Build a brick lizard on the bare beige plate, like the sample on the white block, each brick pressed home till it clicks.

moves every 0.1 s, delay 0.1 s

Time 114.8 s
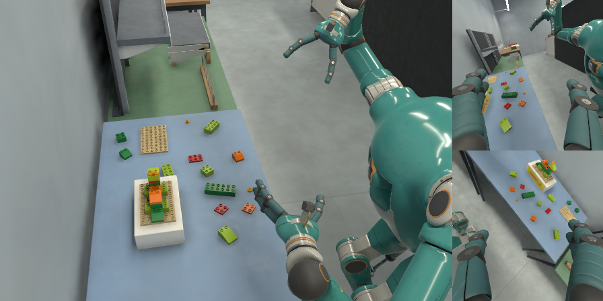C539 R562650532445574460419464546126t500425646i512574647m488574647e616663600 L534669413500508600597525498126t500575645i512426647m488426647e583721350

hold
R500501500 L500501500
Re503499500 Le503499501
Re505498501 L500501500e505497502
R499501500e507496501 L500501500e507494503
Re509495501 Le509493504
Re511494501 Le510491505
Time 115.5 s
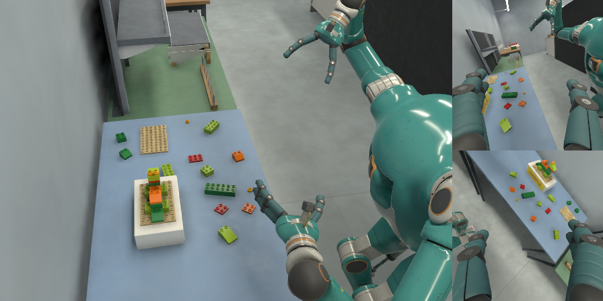C539 R562650532445573460419464546126t500425646i512574647m488574647e618662600 L534670413500507600597525498126t500575645i512426647m488426647e584719351

Re513493501 L500502500e512489506
Re514492501 Le512488506
Re514492500 Le512487506
Re513492500 Le512486506
R500500500e513491500 L499500500e511485506
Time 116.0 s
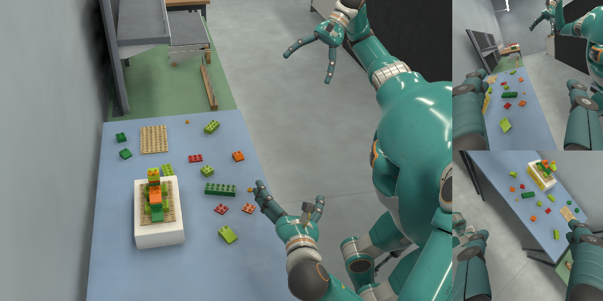C539 R562650532445573460419464546126t500425646i512574647m488574647e624659600 L534670413500507600597525498126t500575645i512426647m488426647e590713354

Re512491500 Le509486505
R500500500e510492500 L500500500e508488504
R500499500e508493500 L501499500e506491503
R500498500e505495500 L500498500e503494502
R500499500
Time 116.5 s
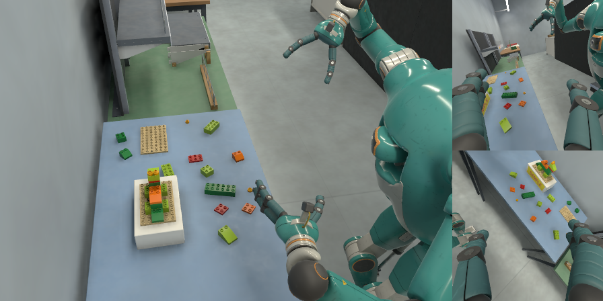C539 R562650532445574460419464546126t500425646i512574647m488574647e631654600 L534669413500507600597525498126t500575645i512426647m488426647e595707357

hold
L500500500
hold
hold
hold
B505497501
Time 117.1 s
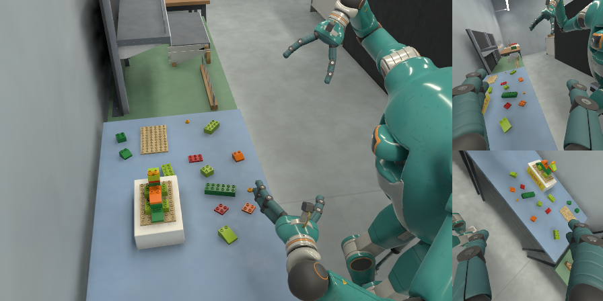C539 R562650532445574460419464546126t500425646i512574647m488574647e631654600 L534670413500507600597524498126t500575645i512426647m488426647e596706357

B513491504
B522485507
B531479509
B539474511
B544470513
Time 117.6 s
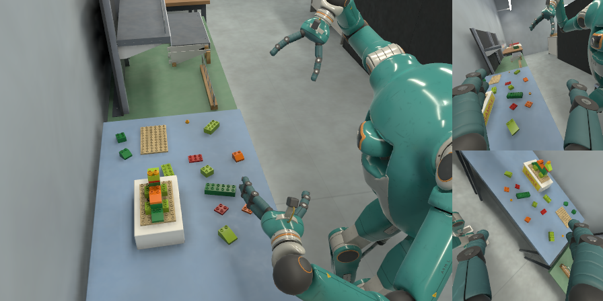C539 R550650536446573459418464544126t500425646i512574647m488574647e620654605 L524669417498507600597525500126t500575645i512426647m488426647e589706361

B548467514
B551465515
B552465515
B551466515
B548468514
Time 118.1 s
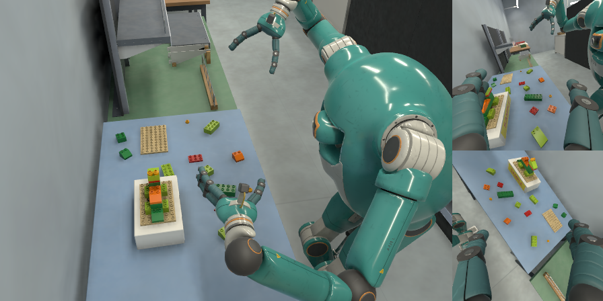C539 R517650548448574456415464540126t500425646i512574647m488574647e585654620 L499670427492507599597524506126t500575645i512426647m488426647e567706375

B543471512
L501499500 B537475510
B530480509
B521486507
B512492504
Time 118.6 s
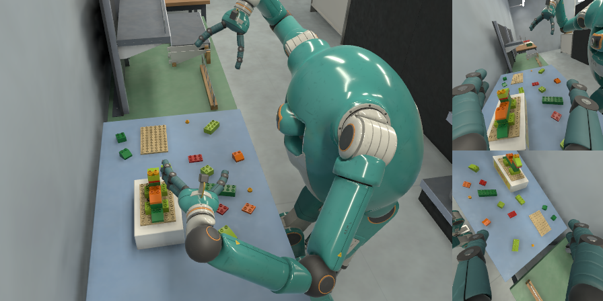C539 R492650555450574454414465536126t500425646i512574647m488574647e555654631 L479670434488508599597524509126t500575645i512426647m488426647e548706385

hold
hold
hold
hold
hold
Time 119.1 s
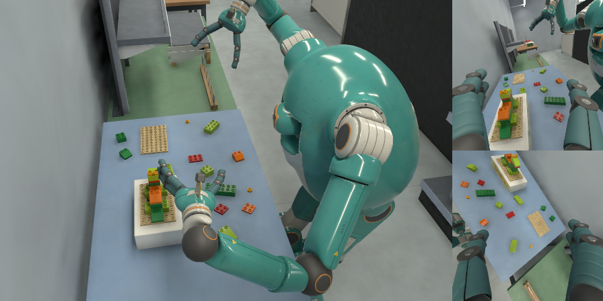C539 R491650556450573454414464536126t500425646i512574647m488574647e551654632 L478669434488507599596525510126t500575645i512426647m488426647e545706386

hold
hold
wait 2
R498501499
R497503498500500499500
R495504498e492501498
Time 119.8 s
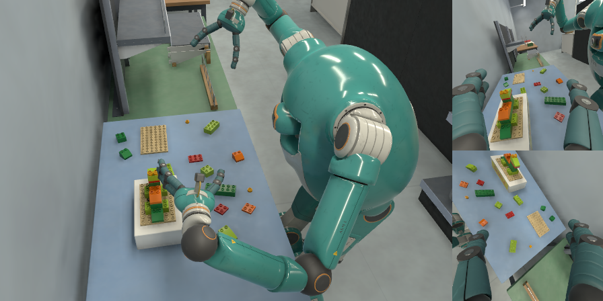C539 R490650555450573454414464536126t500425646i512574647m488574647e551654632 L477669434488507599596524510126t500575645i512426647m488426647e545706386

R493505497500500498500e491501499
R491507496501501498500e489500499
R490509495501501498500e486500497
R489510494501501498500e485501497
R487511494502501497500e485498498
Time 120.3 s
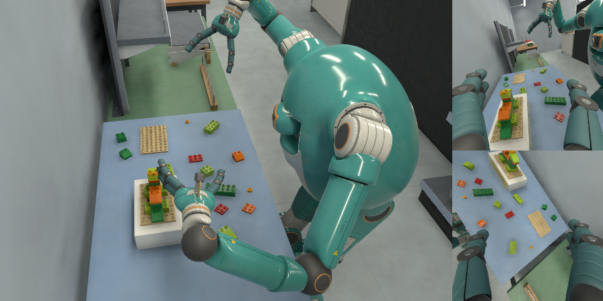C539 R486654553453576455413467536126t500425646i512574647m488574647e546654631 L477669434488507599596524510126t500575645i512426647m488426647e545706386

R486512494503501497500e482496496
R485513493503502497500e483496497
R484515493503502497500e482497496
R484515494504502498500e482496495
R484517495505503498500e483494495
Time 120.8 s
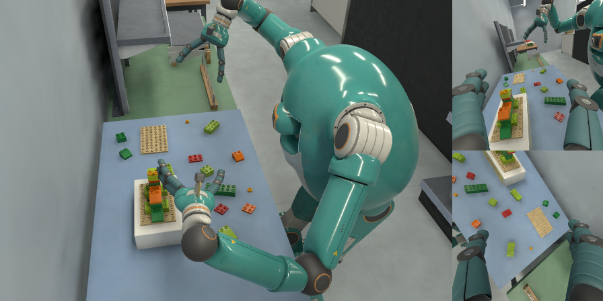C539 R478662550456581461412471537126t500425646i512574647m488574647e537652630 L477670434488507599597524510126t500575645i512426647m488426647e545706386

R483517495506503498500e482492495
R483518496506503498500e482492494
R483518498507504498500e483492495
R484517501507505499500e485491494
R485517503508505500500e487491495
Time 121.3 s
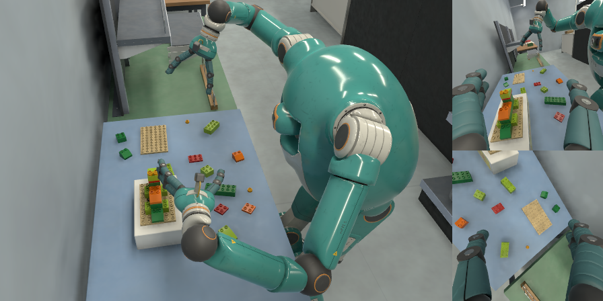C539 R469671549457586473413469539126t500425646i512574647m488574647e527648627 L477669434488507599596525510126t500575645i512426647m488426647e545706386

R485517505508505500500e489488495
R485516507508505500500e489488494
R486515509508505500500e490489494
R487514510508505501500e492490495
R487512512508506502500e494488496
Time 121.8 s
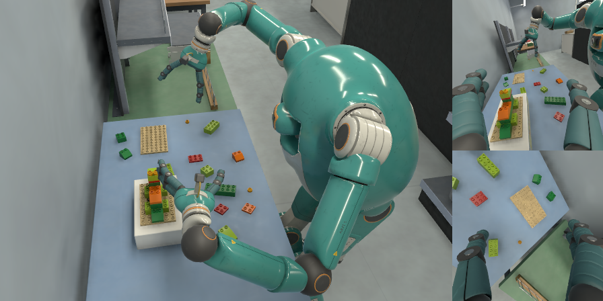C539 R461680553456589491417463542126t500425646i512574647m488574647e521642624 L477670434488507599596524510126t500575645i512426647m488426647e545706386

R488511514508506502500e495488497
R490511514507505501500e496490497
R491507514507505502500e498490499
R492507514506505502500e498491498
R493507514505504501500e499493498
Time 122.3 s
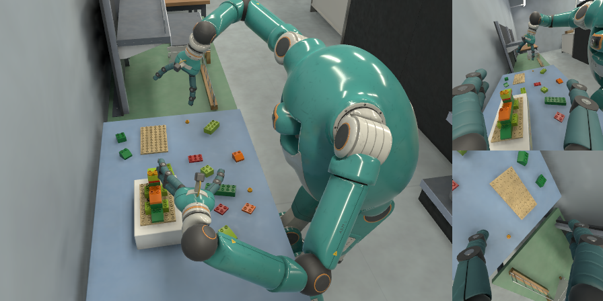C539 R456686561453588508423455544126t500425646i512574647m488574647e518636622 L477669434488507599596525510126t500575645i512426647m488426647e545706386

R494505512505503501500e499492498
R496504510504503501500e499496499
R497502509503503501500e500496499
R497501508503502501500e500495499
R498503505
